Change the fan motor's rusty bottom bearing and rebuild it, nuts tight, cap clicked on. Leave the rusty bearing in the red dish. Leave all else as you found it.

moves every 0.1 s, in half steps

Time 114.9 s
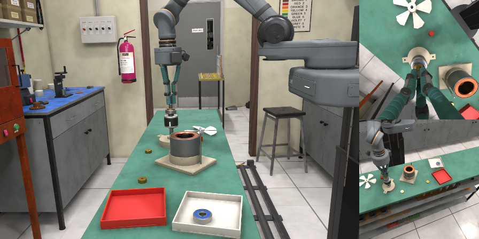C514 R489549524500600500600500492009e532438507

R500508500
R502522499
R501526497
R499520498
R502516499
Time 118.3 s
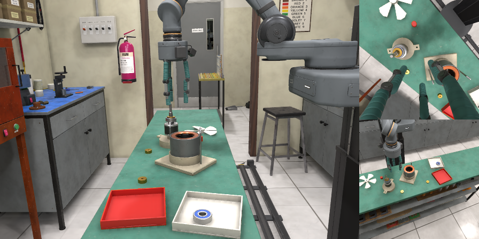C514 R494545501500600501599501489065e536431494

R524520402499504498540
R524524404499502498540
R524526409500502500534
R522528416500502500500
R518526436
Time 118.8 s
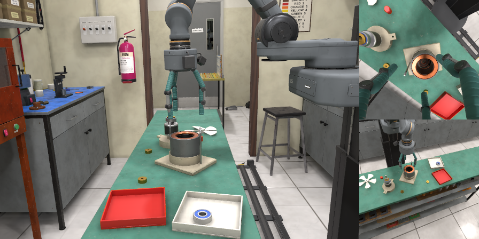C514 R500552477500600501599500487110e535430478

R510520459497502499500
R505512482
hold
hold
hold
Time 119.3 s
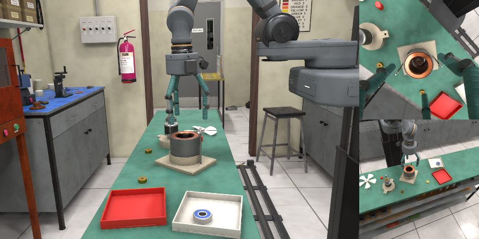C514 R501554473500600500599500486112e533431475

R498512501
R498528501
R499544503
R499552503
R501556502
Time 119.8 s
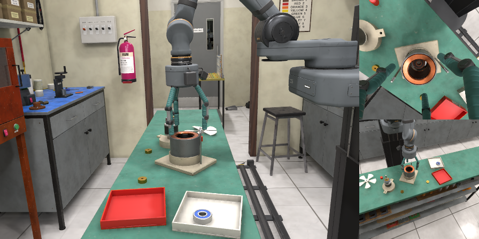C514 R501564474501600500599499486113e526436475

R500552500
R500540500
R500528500
R500514500
hold
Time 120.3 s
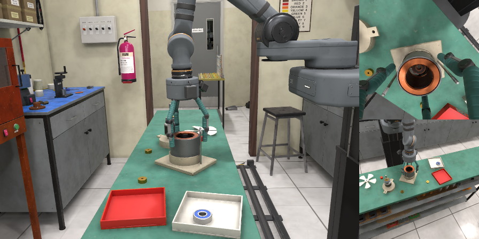C514 R501572474500600500599500486113e519442474

hold
R500500500500500500473
hold
R500500500
hold
hold
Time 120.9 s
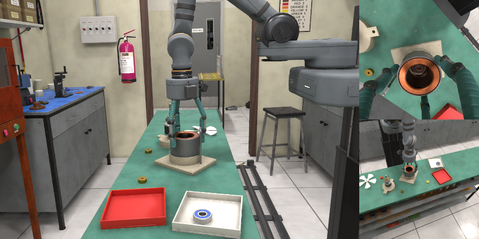C514 R501572474500600500599499486095e519442474

hold
hold
hold
hold
hold
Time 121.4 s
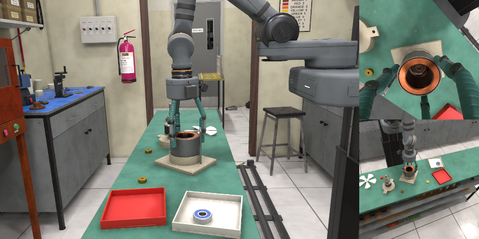C514 R501572474500600500599500486094e519442474

hold
hold
R500480500
R500458500
R500424500501500502500
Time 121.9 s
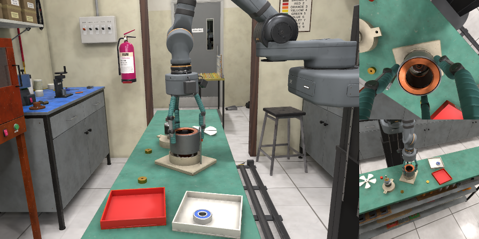C514 R500567474501600500599499486094e522440475

R502402499
R500390500
R501400502
R507418517
R521440533
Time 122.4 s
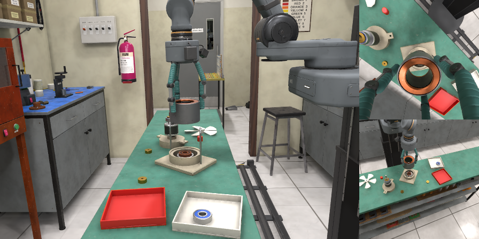C514 R502543476500600500599500486094e541427476

R539458559
R552474578
R559494586
R556512585
R554534577
